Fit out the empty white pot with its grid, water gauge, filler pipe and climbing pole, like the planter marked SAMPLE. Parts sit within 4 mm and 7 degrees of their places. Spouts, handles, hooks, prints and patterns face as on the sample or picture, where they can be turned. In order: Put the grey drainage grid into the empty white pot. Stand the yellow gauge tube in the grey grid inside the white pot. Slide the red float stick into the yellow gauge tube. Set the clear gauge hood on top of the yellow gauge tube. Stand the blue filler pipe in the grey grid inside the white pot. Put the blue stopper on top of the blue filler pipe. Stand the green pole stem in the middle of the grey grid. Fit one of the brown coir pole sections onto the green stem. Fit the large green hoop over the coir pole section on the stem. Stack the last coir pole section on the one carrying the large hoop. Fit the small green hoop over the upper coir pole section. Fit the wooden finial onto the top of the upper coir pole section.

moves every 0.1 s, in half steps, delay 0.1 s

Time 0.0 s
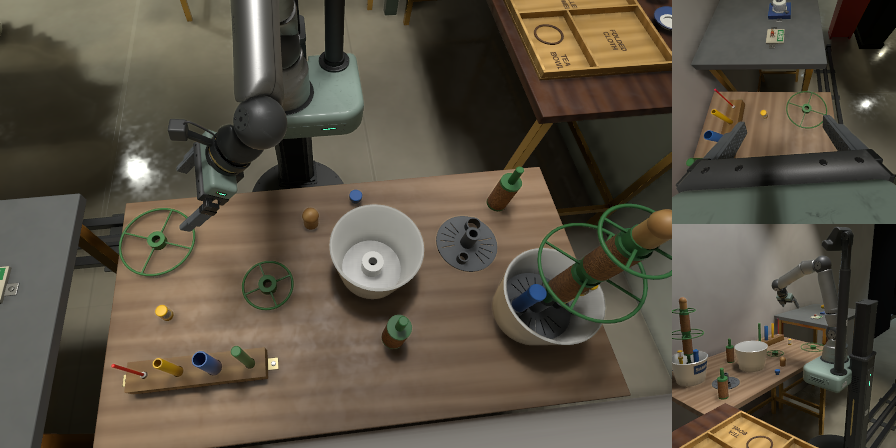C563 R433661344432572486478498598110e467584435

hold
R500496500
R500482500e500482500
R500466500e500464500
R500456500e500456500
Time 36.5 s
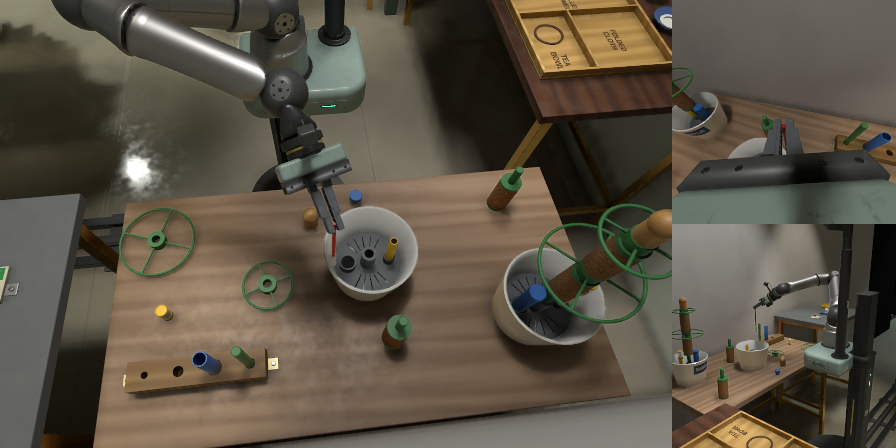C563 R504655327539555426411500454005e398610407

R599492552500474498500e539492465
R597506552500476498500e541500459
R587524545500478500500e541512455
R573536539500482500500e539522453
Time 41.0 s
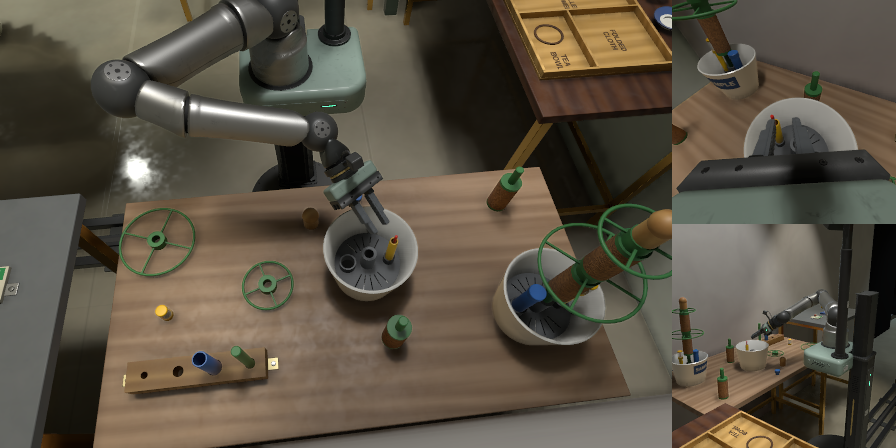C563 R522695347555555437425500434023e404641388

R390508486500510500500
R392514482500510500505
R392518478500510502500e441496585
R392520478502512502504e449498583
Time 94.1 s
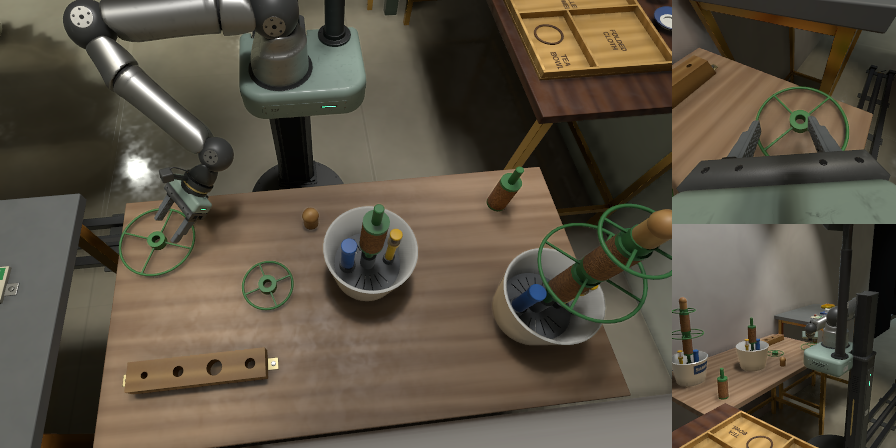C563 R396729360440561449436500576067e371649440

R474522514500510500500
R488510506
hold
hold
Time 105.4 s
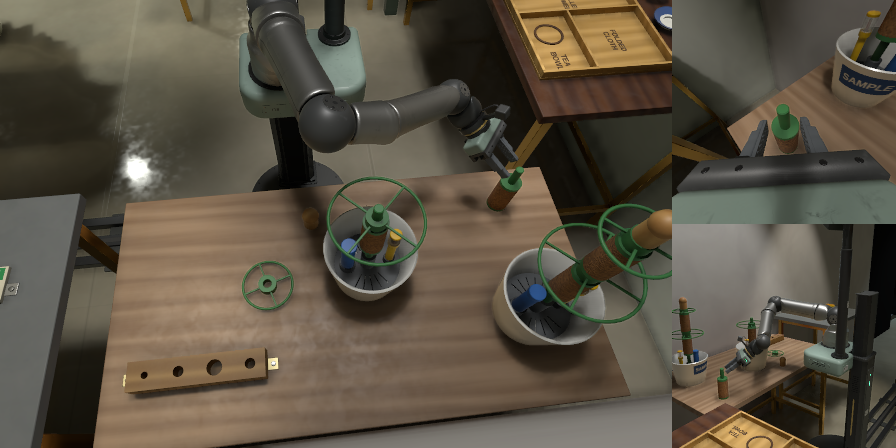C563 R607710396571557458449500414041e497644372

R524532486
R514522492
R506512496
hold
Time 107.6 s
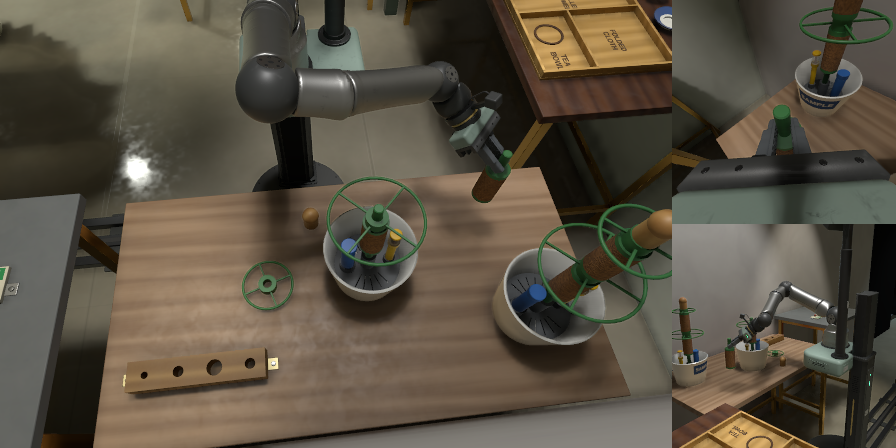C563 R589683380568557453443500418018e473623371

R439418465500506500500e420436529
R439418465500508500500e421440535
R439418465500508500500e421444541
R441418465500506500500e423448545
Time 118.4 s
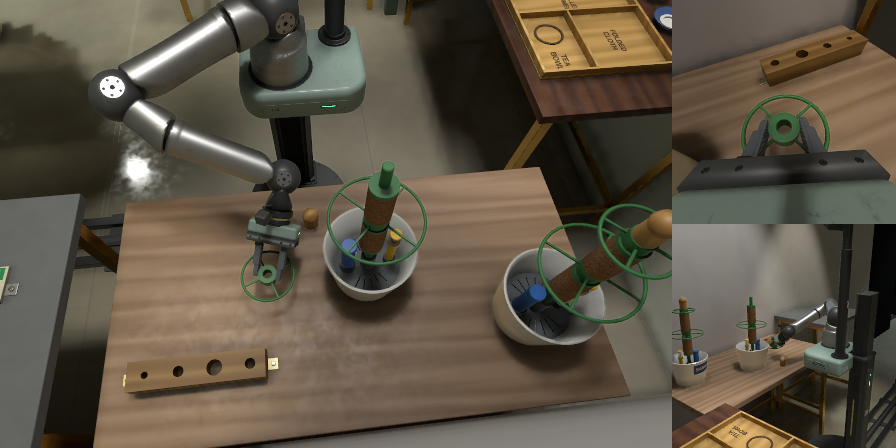C563 R463725330484561423402501520042e391654399

R522394500500488500500
R520396500500488500500
R520394500500488500500
R524394500500490500500e504430522
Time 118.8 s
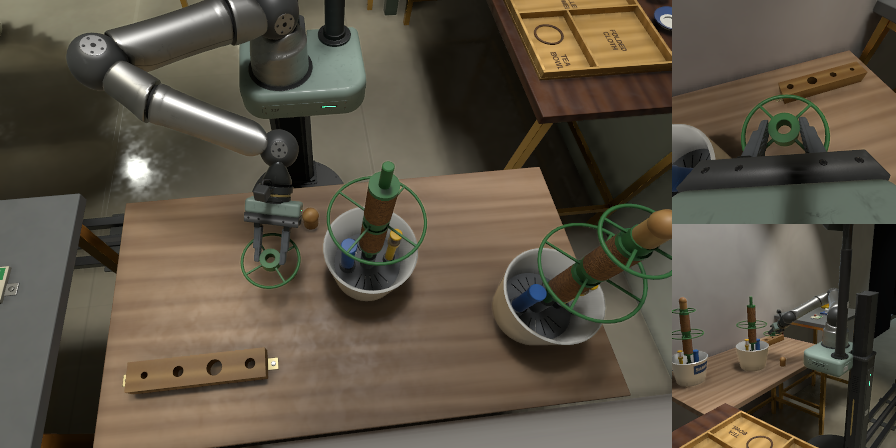C563 R467701331492561421401500510042e390636403

R524396500500490500500
R526396500500490500500
R528396500500490500500
R532398501500492500500e512446520
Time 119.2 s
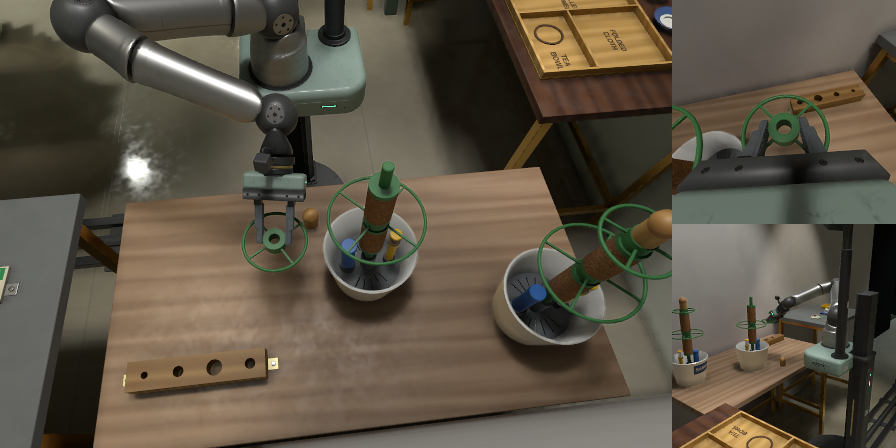C563 R472680331497562421400500503042e392620409

R534398503498492500500
R538398505498490500500
R542400507500490498500e522456512
R546404507500492498500e526462502
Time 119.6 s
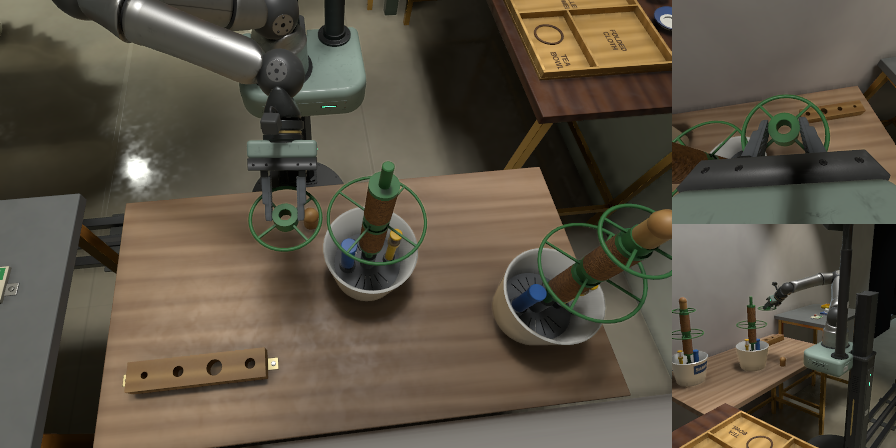C563 R481654332504561421400500495042e396607413

R552408509500492500500e532462497
R562414513500490500500e540462491
R570420515500490500500e546462487
R580432519500492500500e554462481
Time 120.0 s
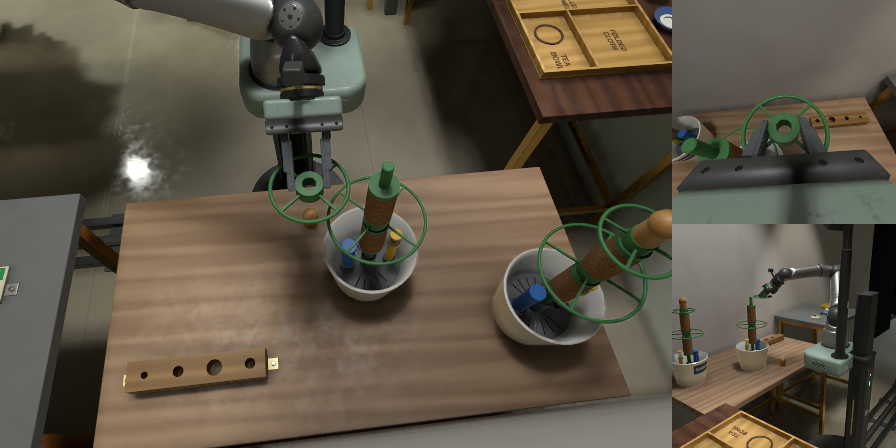C563 R492634334509562422401500488042e402599413

R590448524498492500500e562464477
R592472526498492500500e564468475
R586492525500492500500
R562506517
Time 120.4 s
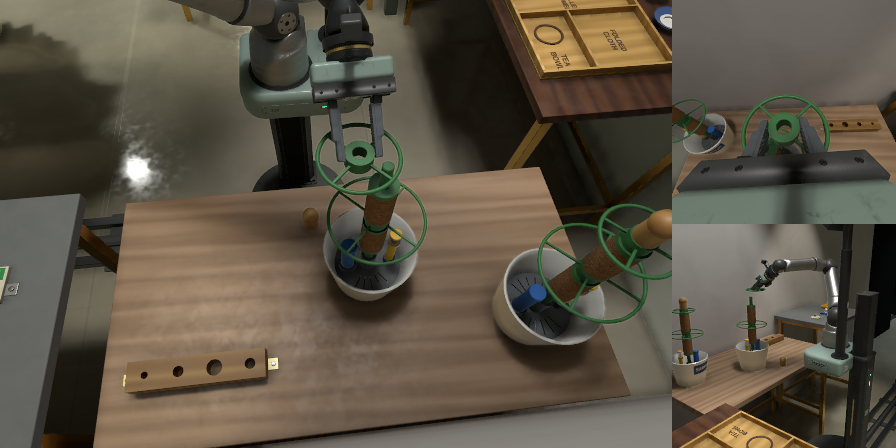C563 R512622339514561422402500482042e416591408

R534514511
R514510504
R504504502500498500500
hold
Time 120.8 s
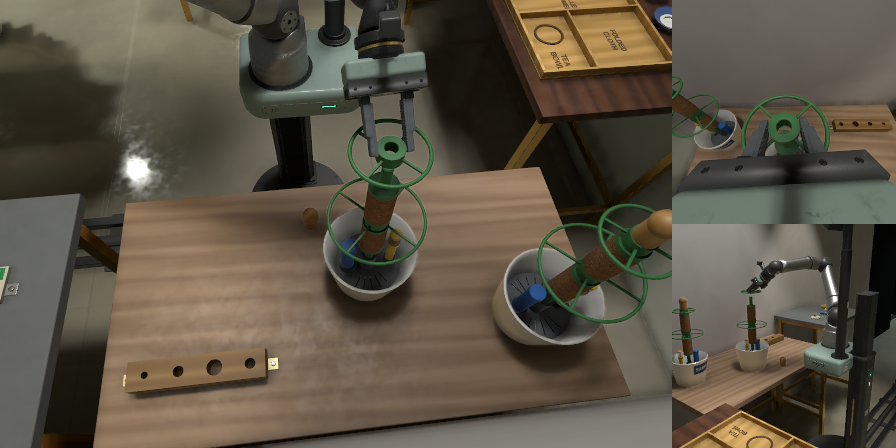C563 R521624342516561423402500480042e423588405

hold
R500512498
R500524496
R500524496
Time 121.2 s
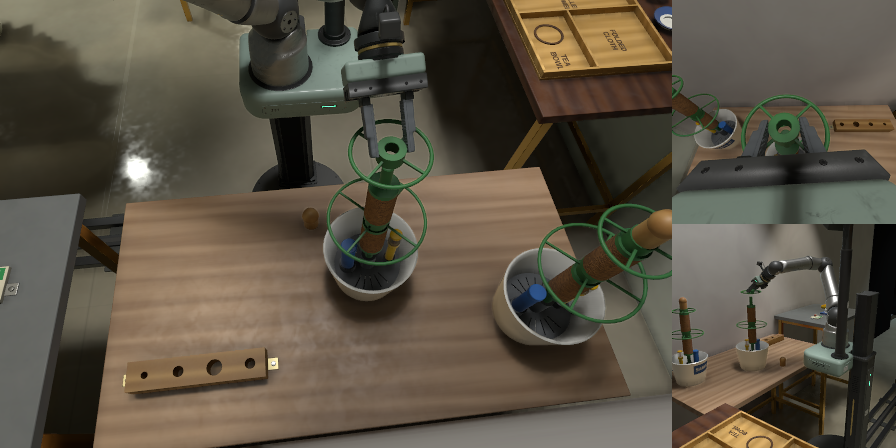C563 R521625342516561423402500480042e423588405

R500522500
R500524502
R500526500
R498528498e498512488
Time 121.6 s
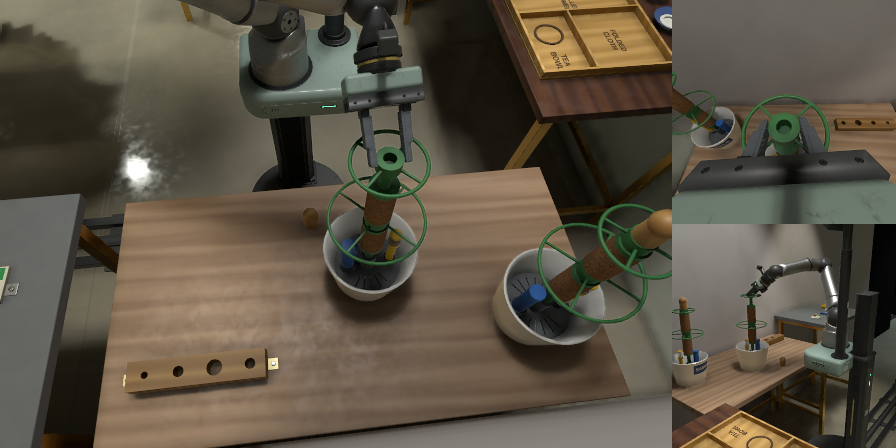C563 R521630342516561423402500480042e423589404

R500532500
R500534500
R500536500
R500530500
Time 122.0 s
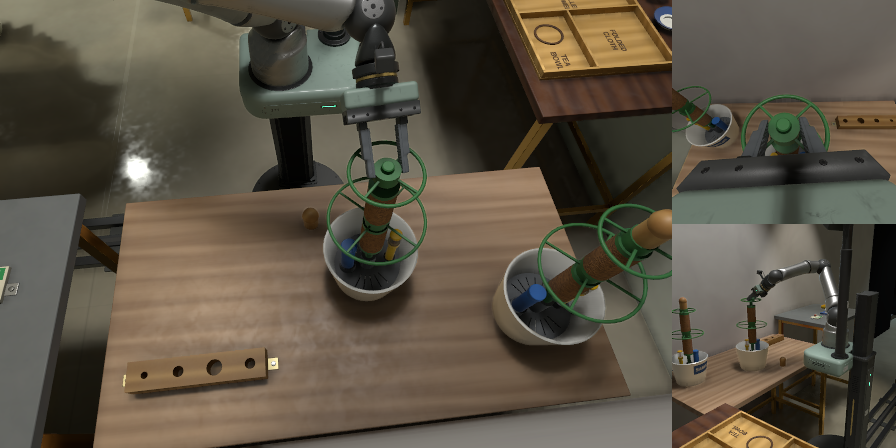C563 R521636341516561423402500480042e423591402

R500520500
R500510502
hold
hold
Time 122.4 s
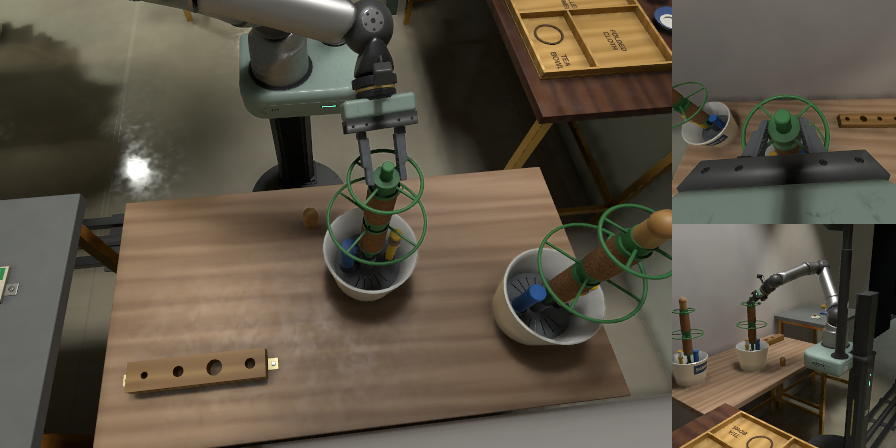C563 R521642342516561423402500480042e423592401

R500500498500500500514
hold
R500500500
hold
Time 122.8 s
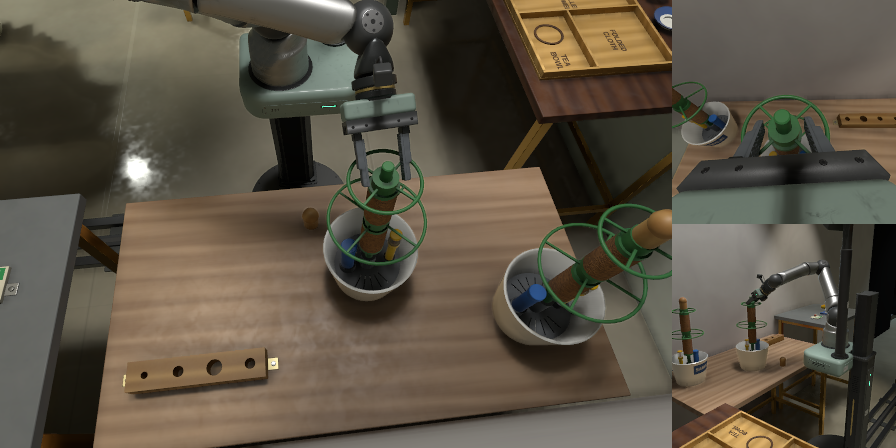C563 R521642342516561423402500479056e423592401

R498498502
R498488508
R496478516
R492466524
R485462532500496500500e476496524
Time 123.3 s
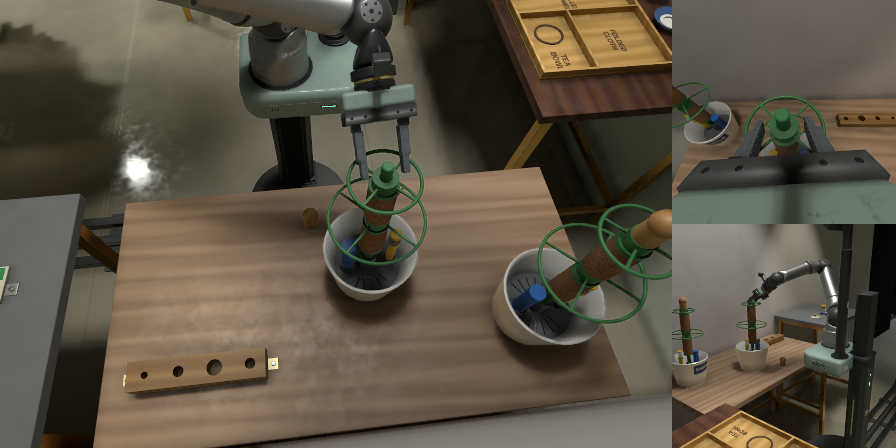C563 R520639344516561423402500480056e422591403

R467470541500488500500e444516529
R445486547502480500503e413538537
R431506545502472500500e391566542
R425526537502466502500e383594544
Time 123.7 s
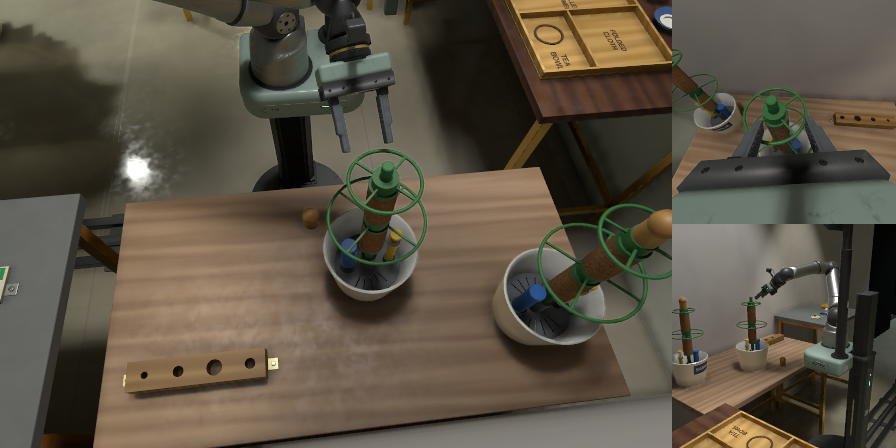C563 R511634354525562425405500468059e410594409

R428548521502464502500e389614540
R434566509502464500500e405624540
R444580501502466502500e423622539
R452590497502468502503e441618537
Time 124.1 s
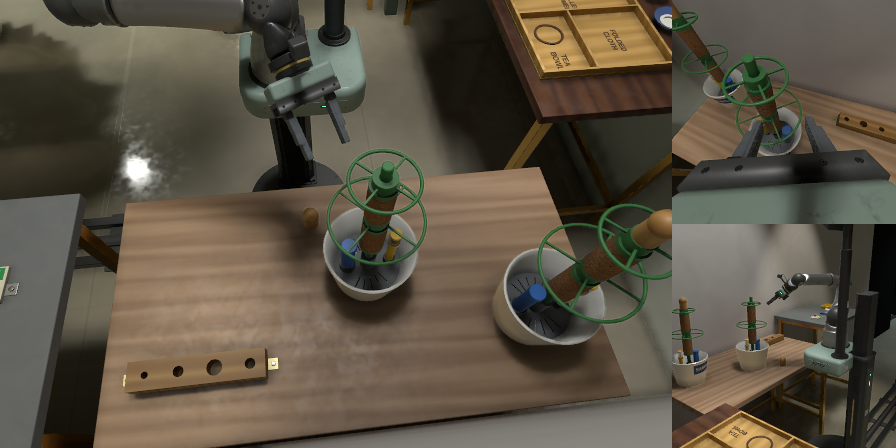C563 R496646358543563435417500444059e386618419

R460596493502470502500e453612535
R464598495502472502500e465604535
R468600499502476502500e475594536
R472602504502478502500
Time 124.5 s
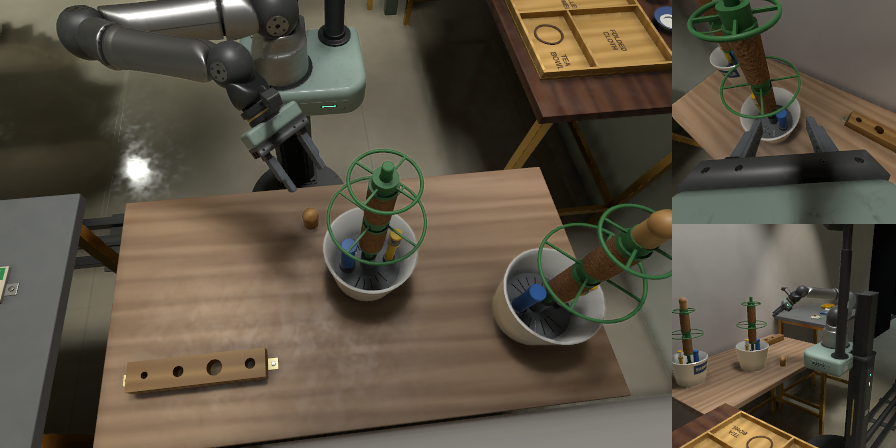C563 R488664357555564446430499428062e375643427

R474602508502480502500e485582540
R476602514502482500500e491576542
R480600522502482500500e493568546
R481600530500484502500e497562550
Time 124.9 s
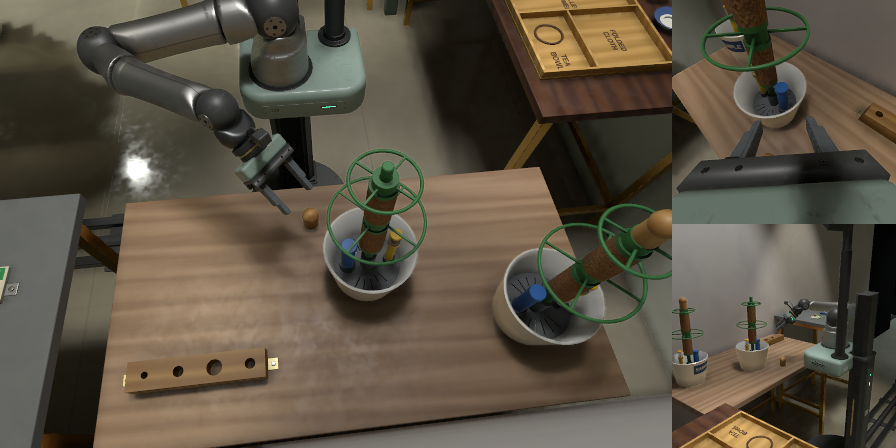C563 R481690359563565457444500417062e372662436

R483598538500486502500e499556554
R487596546502488502500e495528552
R491594550502490502500e493502544
R495590552500490502500e497512544
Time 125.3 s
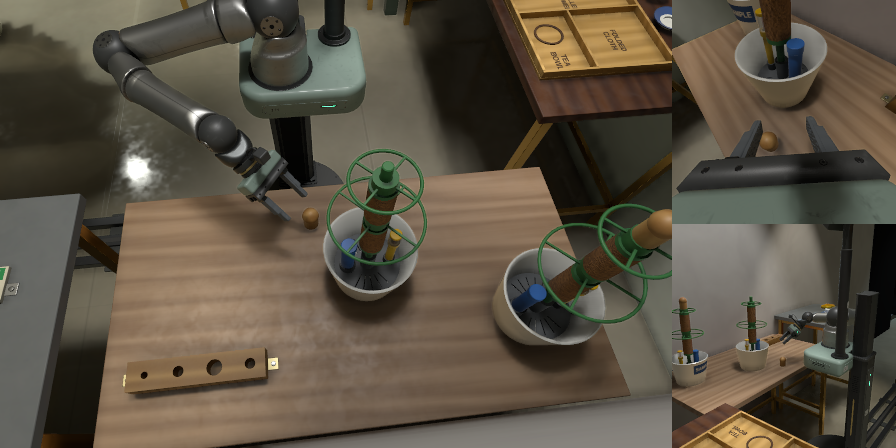C563 R478712368567565464453500412062e371673448

R501586548500492502500e501524536
R507578540e502506512
R512558522502498500500e500500494
R510534508
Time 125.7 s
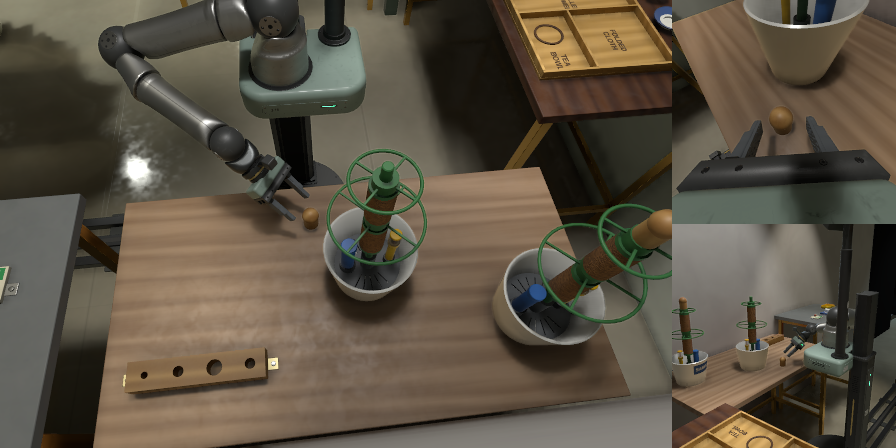C563 R479730378568566467457500410062e371676455

R506516500
hold
hold
R500500500
R502502500
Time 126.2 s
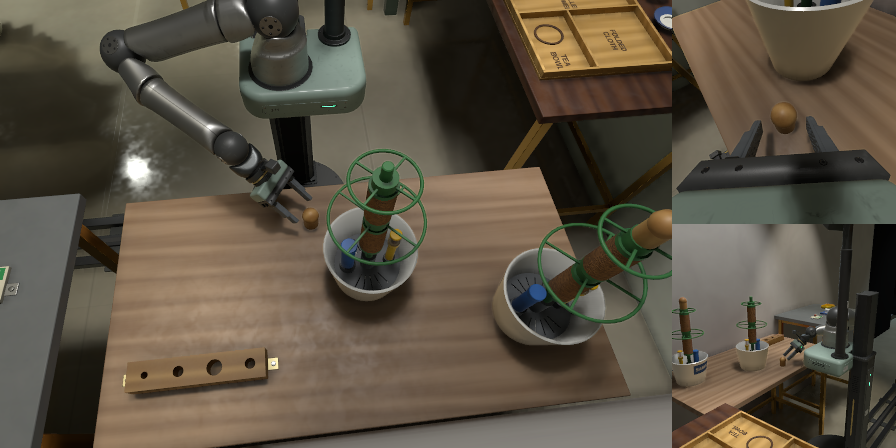C563 R480733378568566468457500410062e372678453

R506510498
R512520494500500500497e504508480
R518532490e507510468
R524542488500500500495e509510456
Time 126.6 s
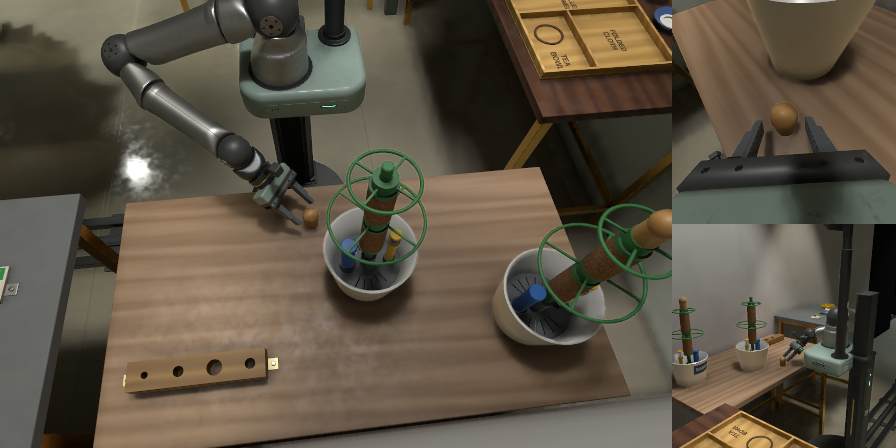C563 R482737377568566468457500410059e372679451

R522536490e509506460
R514524492e506506474
hold
R502502500
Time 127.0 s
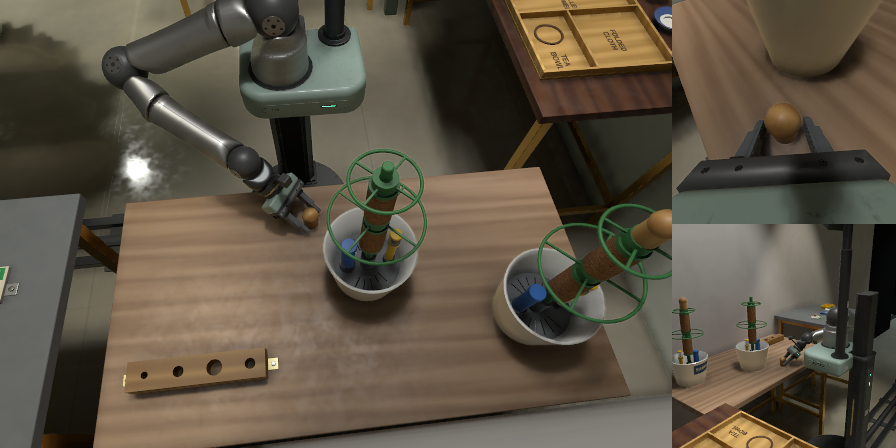C563 R486744375568566468457500410054e374681443

R500500500
R500500500500500500460
R500500500500500500460
R500500500500500500460
R500500500500500500490
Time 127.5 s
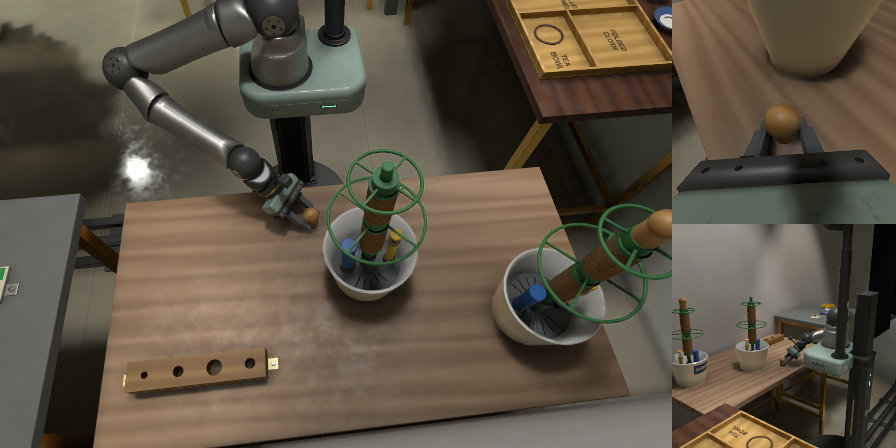C563 R486744375568566468457500410039e374681443

R500500500500500500490
R500500500500500500490
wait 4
R500488500
R500472498
R506452484
R513438468e501470464
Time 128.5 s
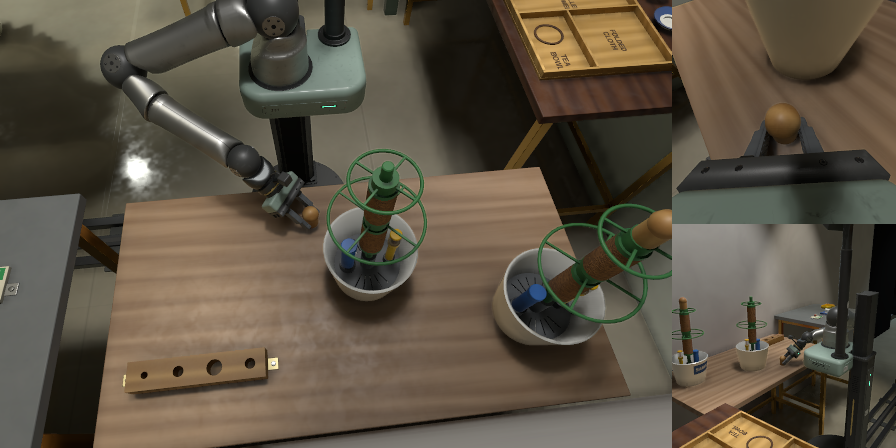C563 R486741375568566468457500410038e374679443

R513422462e503462460
R513408462500502500500e499448460
R511400468e501438464
R508398476500502500500e502436472
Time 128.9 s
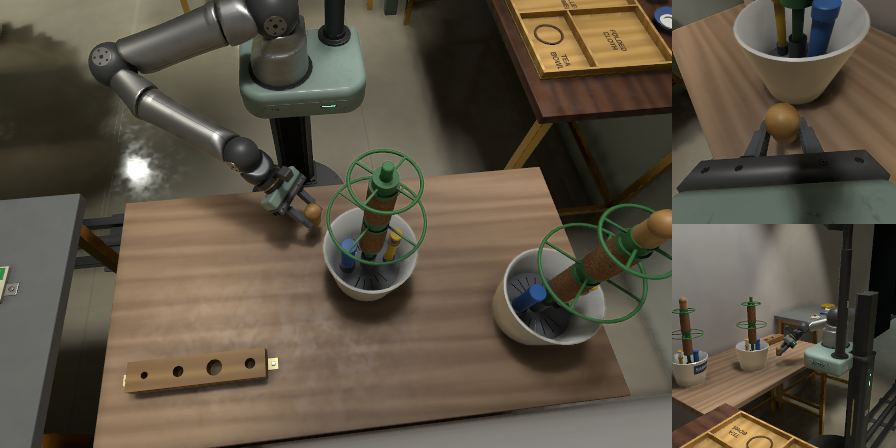C563 R489723367568566468457500410038e374669434

R504396484e498434486
R504396490498502500500e496432494
R504396498e500436498
R504396502500502498500e502440504
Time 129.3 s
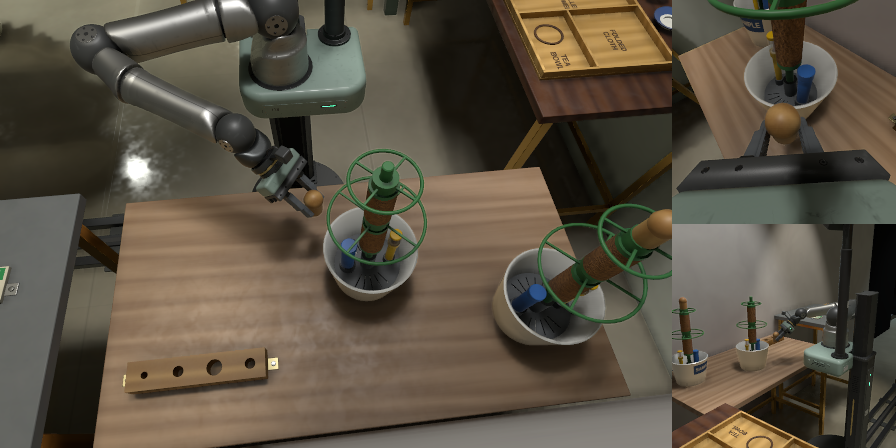C563 R490700363567566466455500411038e374654430

R502394504500504498500e504440508
R504394506e504446508
R508396508500502500500e506446504
R510398506500504498500e510446502
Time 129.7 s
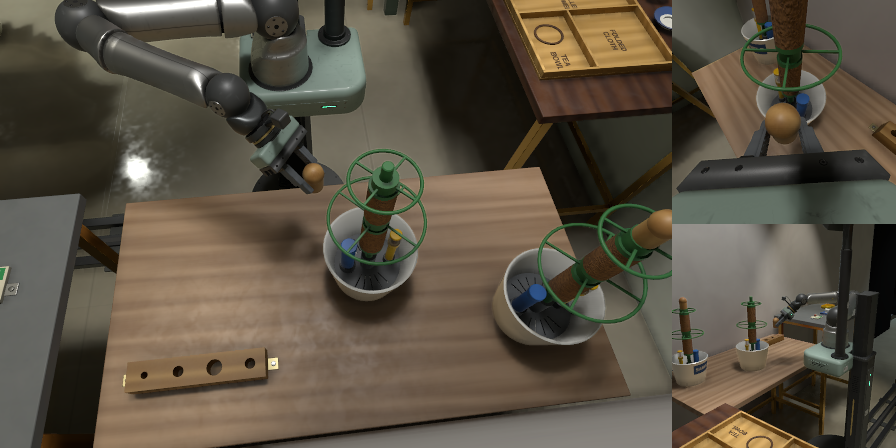C563 R491676365566566465454500411038e374640431

R516398502500504498500e514448494
R522398498500504500500e520444484
R530400491
R538404483498504498500
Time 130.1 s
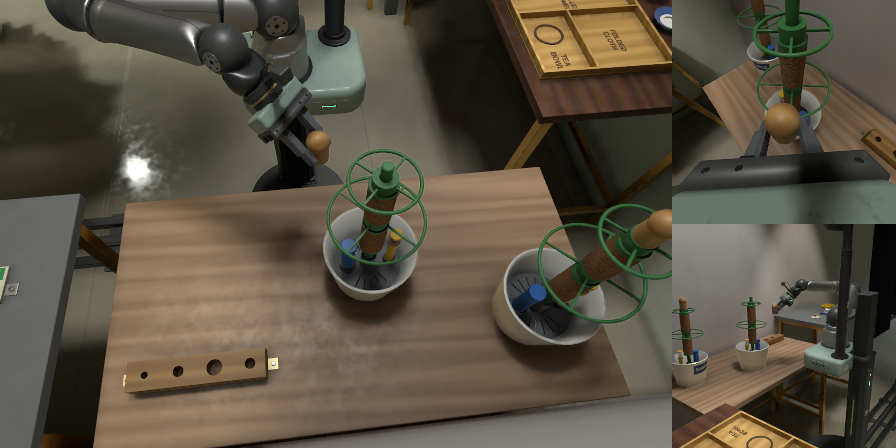C563 R494653365565566463451500413038e378627430

R548412471
R555420461500504500500
R561432449500504500500
R565442443
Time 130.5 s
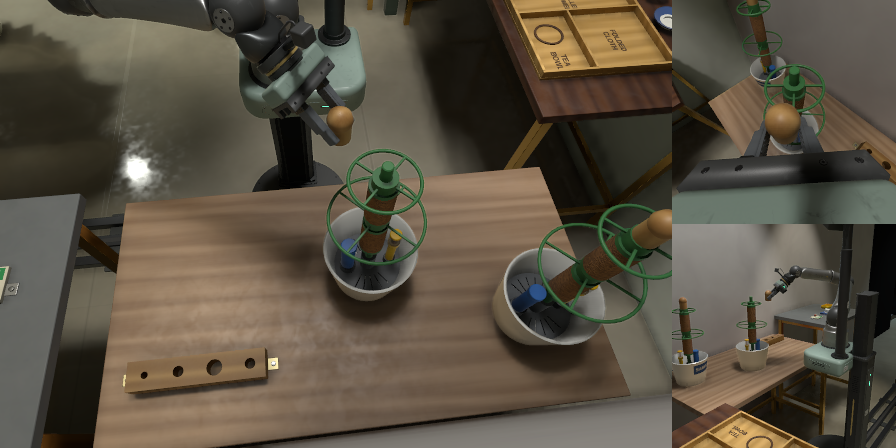C563 R505633359564566461449500414038e387613421

R563456439500502498500
R557468441
R541482455498504500500
R524494472
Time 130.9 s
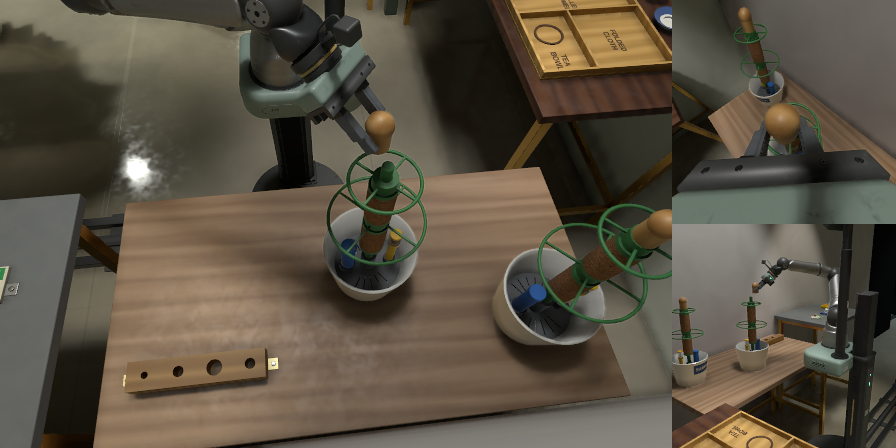C563 R519623346564566461448501415038e402604408

R510498488
hold
hold
hold
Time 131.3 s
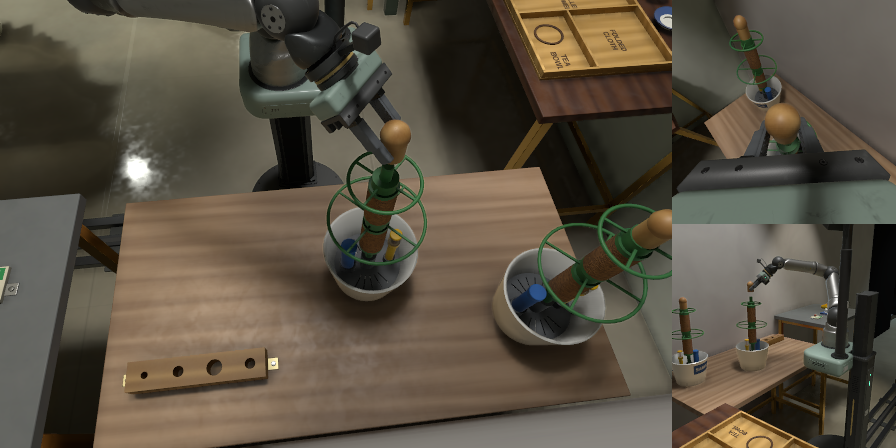C563 R522622342564566459446500416038e405602406

R500504500
R500508500
R498510500
R498510498
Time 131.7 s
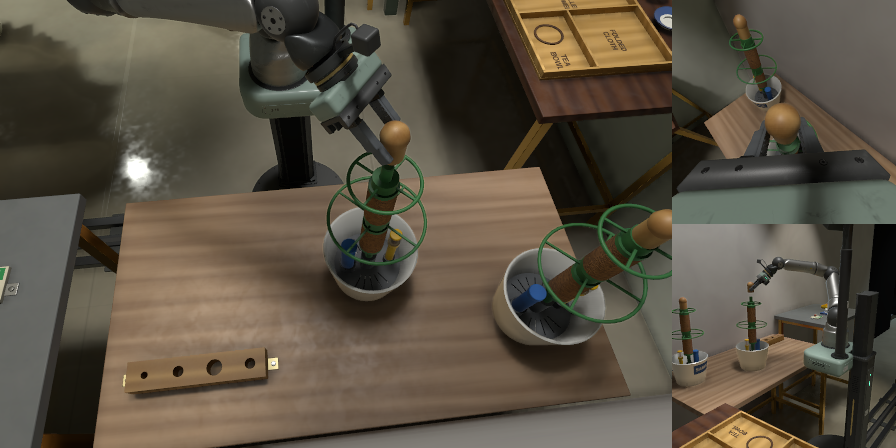C563 R522623343564566459446500416038e405602406

R500512498
R500512500
R500510500
R500510500
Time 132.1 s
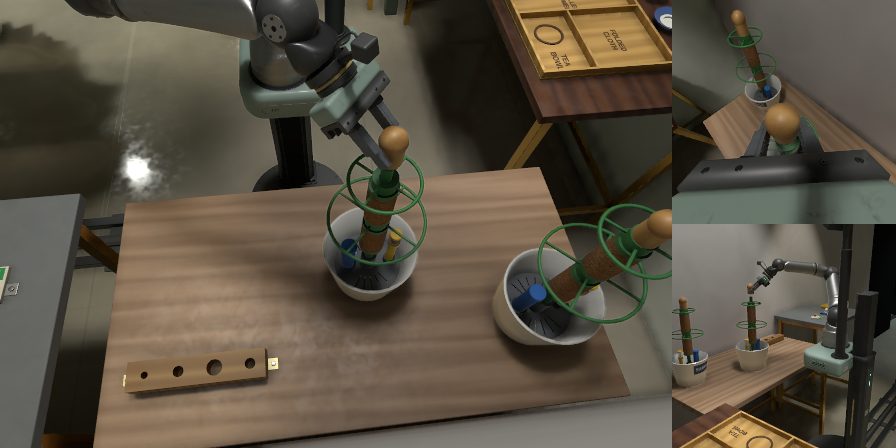C563 R522625342564566459446500416038e405603406

R500512500
R500512500
R500512500
R500510500
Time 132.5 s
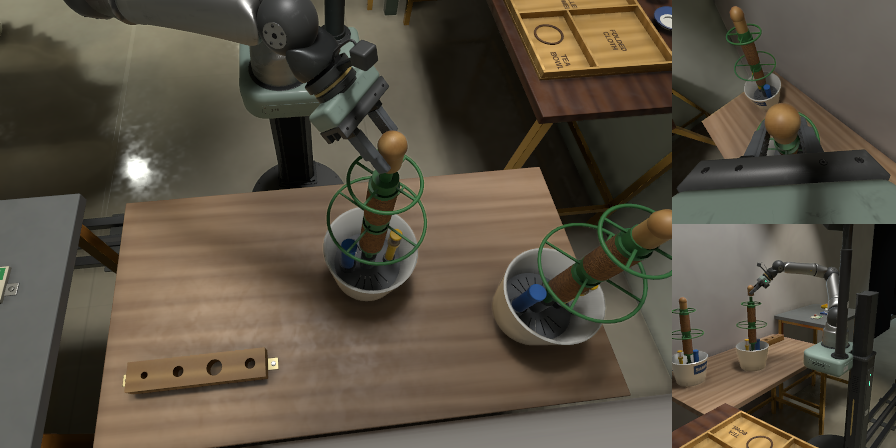C563 R522628342564566459446500416038e404604406

R500510500
R500510500
R500512500
R498516500
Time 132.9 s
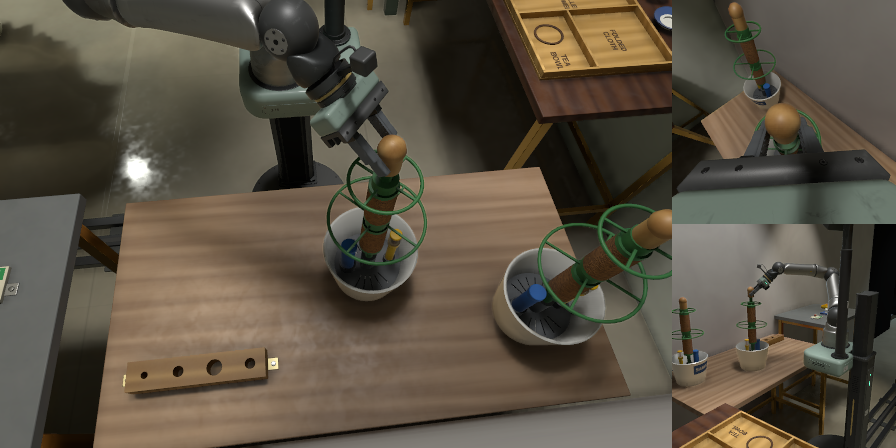C563 R522630342564565459446500416038e404604406

R498518498
R500520498
R500524498
R500526498
